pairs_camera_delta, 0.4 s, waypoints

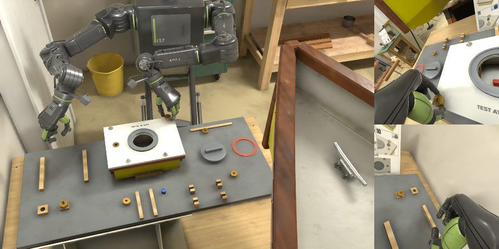R -434 48 1240, -1 72 70, -69 51 -52, 10, tips 17 29 107, 17 65 108, 6 43 74, -10 40 66, -21 39 59. L -75 -32 1405, -1 73 68, -82 -39 41, 15, tips 15 -26 124, 15 -68 125, 6 -43 74, -10 -41 66, -22 -39 60. Base. Camera 1095, 1 -71 -70

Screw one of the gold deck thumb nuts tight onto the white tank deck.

R: position x=+0 y=+0 z=+0 grip=+1 thumb thumb_x=+0 thumb_y=+0 thumb_z=+0 index index_x=+1 index_y=+0 index_z=+0 middle middle_x=+0 middle_y=+0 middle_z=+0 ring ring_x=+0 ring_y=+0 ring_z=+0 little little_x=+0 little_y=+0 little_z=+0 | L: position x=+0 y=+0 z=+1 rotation rx=+0.3 ry=-6.7 rz=-6.9 grip=-8 thumb thumb_x=+0 thumb_y=-6 thumb_z=+0 index index_x=+0 index_y=+5 index_z=+0 middle middle_x=+0 middle_y=+0 middle_z=-1 ring ring_x=+0 ring_y=+0 ring_z=+0 little little_x=+0 little_y=+0 little_z=+0 | base forward=+0 left=+0 turn_left=+0.0
